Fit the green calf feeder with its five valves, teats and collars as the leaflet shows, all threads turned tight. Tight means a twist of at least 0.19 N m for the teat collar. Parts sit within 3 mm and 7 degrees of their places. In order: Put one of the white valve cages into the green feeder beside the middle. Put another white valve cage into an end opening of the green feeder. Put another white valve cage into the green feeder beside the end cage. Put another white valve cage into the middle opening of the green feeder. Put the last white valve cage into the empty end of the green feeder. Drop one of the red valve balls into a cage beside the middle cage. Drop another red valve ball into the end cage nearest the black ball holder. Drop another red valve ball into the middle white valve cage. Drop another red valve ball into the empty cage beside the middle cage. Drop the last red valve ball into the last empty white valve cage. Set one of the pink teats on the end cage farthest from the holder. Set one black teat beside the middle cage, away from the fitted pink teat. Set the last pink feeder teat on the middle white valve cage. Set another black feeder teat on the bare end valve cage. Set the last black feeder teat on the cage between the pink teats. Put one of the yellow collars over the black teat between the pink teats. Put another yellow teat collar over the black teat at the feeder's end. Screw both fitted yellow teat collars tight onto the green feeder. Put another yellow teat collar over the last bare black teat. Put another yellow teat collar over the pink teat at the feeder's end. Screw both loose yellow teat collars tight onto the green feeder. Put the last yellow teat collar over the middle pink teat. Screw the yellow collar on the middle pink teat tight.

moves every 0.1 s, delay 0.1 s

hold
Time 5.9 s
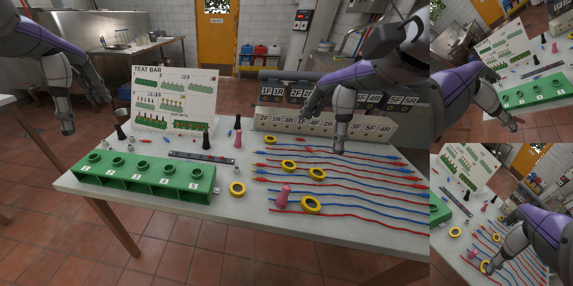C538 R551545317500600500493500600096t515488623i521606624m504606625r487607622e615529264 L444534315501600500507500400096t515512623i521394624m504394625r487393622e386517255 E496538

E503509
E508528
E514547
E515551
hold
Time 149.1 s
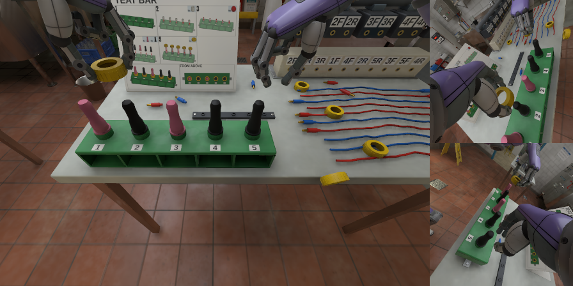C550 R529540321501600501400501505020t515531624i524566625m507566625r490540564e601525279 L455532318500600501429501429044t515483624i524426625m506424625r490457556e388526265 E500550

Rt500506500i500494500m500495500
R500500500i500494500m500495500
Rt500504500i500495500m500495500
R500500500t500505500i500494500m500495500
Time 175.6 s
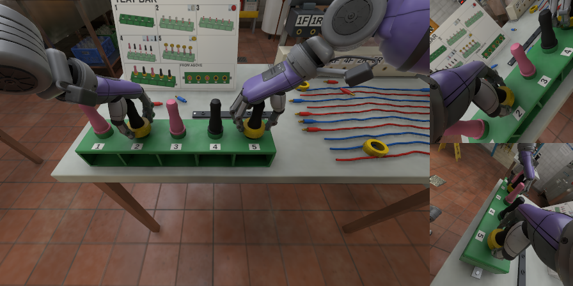C550 R523567318501600499401501516043t516518624i524576626m506577626r490543556e604507273 L455567318499600500457499410043t516482624i525426625m507423625r490457556e383514254 E500550

R501501501501538500500e500482490 L499502501500539500500
R501501500501537500500e502497496 L500502501500539500500e503513511
R501501500500539500500e502509503 L500502501500540500500
R501501501500540500500e497513510 L500502501500541500500
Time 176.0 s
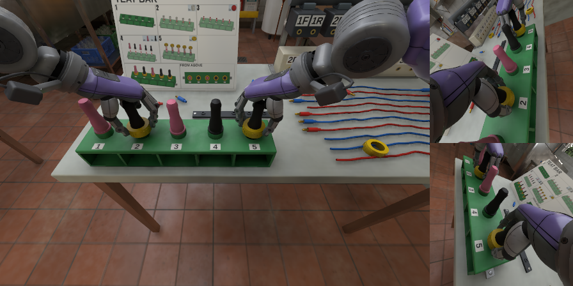C550 R523567318500600500425500566043t516518624i524576626m506577626r490543556e605500268 L455567318500600500415500447043t516483624i524426625m507424625r490457556e382518255 E500550

R501501501500544500500e490514518 L500502501500545501500
R501501501500552500500 L500502501500552500500
R501501501500556500500 L501502501500557500500
R501501501500559499500e452484533 L501502501500560500500
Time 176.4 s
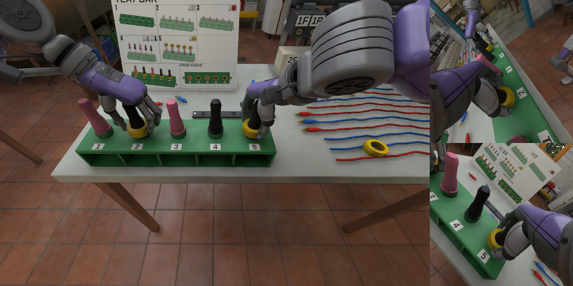C550 R522567318499600500477500597043t516518624i524576626m506577626r490543556e601504274 L455567318500600499400500506043t516484624i524427625m507425625r490457556e388520265 E500550

R501501501500558499500 L502502501500559500500
R501501500500558499500e447490526 L502502501500559500500e540497534
R501501500500559500500e449490520 L502502501500560500500t497476495i498509498m499510497
R501501500500558500500 L503501501500560500500e538487525
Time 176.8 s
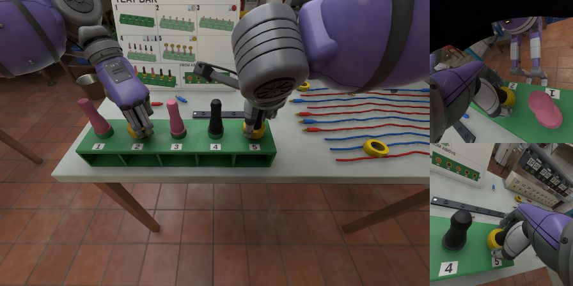C550 R523568318500600501557500582043t516518624i524576626m506577626r490543556e580499287 L455568318500600500437500578043t518484624i524427625m507426625r490457556e402521280 E500550

R501501500500546500500 L503501501500547500500e529486517
R501500500500525500500t499524494 L503501501500526500500
R501500499 Lt495475494
hold
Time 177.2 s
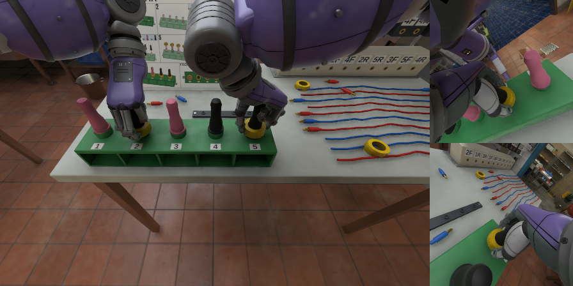C550 R522567318500600501594499534043t516518624i524576626m506576626r490543556e567498291 L455567318500600500494500600043t518484624i524426625m506425625r490457556e413516287 E500550

hold
Rt500512498i499493499m500494499 L504501499t497488498i499505499m500506499e502497501
Rt500501500i500500501m500499500 Lt500501500i500501500m500501500e501494500
Rt500499500i500501500m500501500 Lt500501500i500499500m500499500
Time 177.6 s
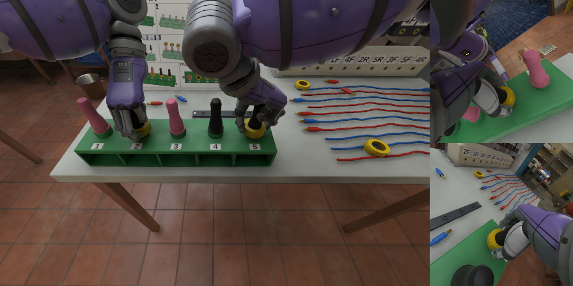C550 R523567318501600501594499533044t516517624i524576626m506577626r490543556e567498291 L455567318499600500495500600043t518484624i524426625m506425625r490457556e413516287 E500550

Rt500499500i500502500m500502500 Lt499501500i500498500m500498500e503494500
R501501500t499499500m500502500 Lt499501500i500498500m500497500
R501500500500495501500t499498500i500503500m500503500 L501501500500497500500t499501500i500497500m500497500
R501500501500477500500t499495500i499505500m500504500r500499504 L500500500500478500500t498504500i499494500m500496500r500501504
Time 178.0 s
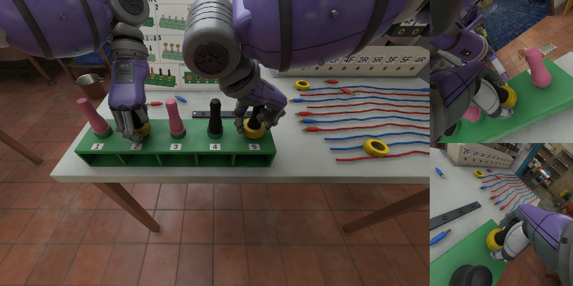C550 R523567318500600501594499533049t517514624i525578626m506579626r490543556e567498291 L455568318500600500495500600049t519487625i524423625m506423625r490457556e414513287 E500550

R501500501500456500500t498496500r500498506e528496489 L500501500501457500500t496503500m500496500r500502506
R500500501500444500500i499502499r500498507 L499500499501445500500t497501500r500502507
R500499500500441500500t499500500r500499505e548500478 L500500499501441499500i500499500r500501505
R500500500500442500500t500501500r500500504 L500500500500441499500t500499500r500500504
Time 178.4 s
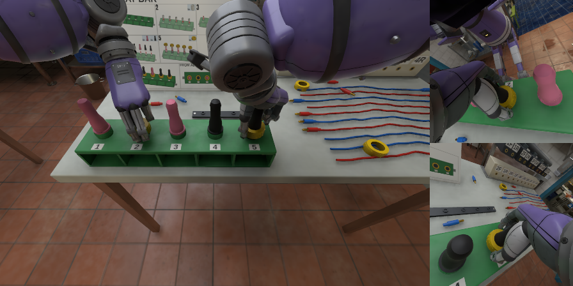C550 R523568318500600500566500575057t515510625i524583626m506582626r490541562e577498288 L455568318499600500448499585057t515490625i523418625m506418625r490459562e406514282 E500550

R499500500500441501500m500500499e556522472 L500500500500441499500t500499500r500500502
R500500500500442501500 L500500500501443500500
R501500500500442500500 L500500500501442500500e470497459
R501500500500447500500 L500500500501446499500
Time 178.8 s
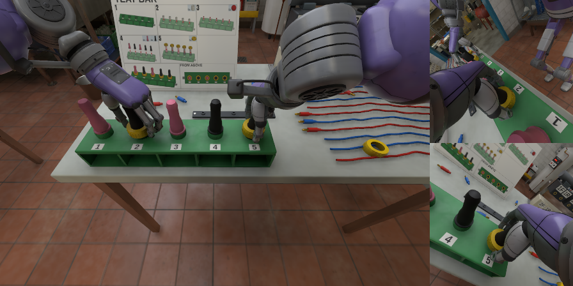C550 R522568318500600499489501599057t515511625i523583625m506582625r490541566e598504277 L455568318499600500402499520056t515489625i524418625m506418625r490460565e391515267 E500550

R500500500500453501500 L500499500501452499500e484494471
R500500501500455501500 L500499501501455499500
R500500501500456501500 L500499500500456500500r500500501e492499484
R500500501500456501500e501523506 L500501499500457500500e494507491
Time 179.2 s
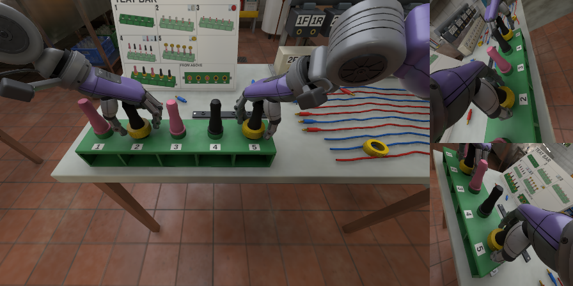C550 R523568318501600500427501569057t515511625i523583625m506582625r490541566e607510269 L455568318499600500413500451056t515489625i524418625m506418625r490460565e383513255 E500550

R500500501500455501500 L500501500500455500500e497513500
R500501500500453500500 L500499502501453500500
R500500500500450500500 L499499502501449500500
R500500500500447500500 L499499502501446500500
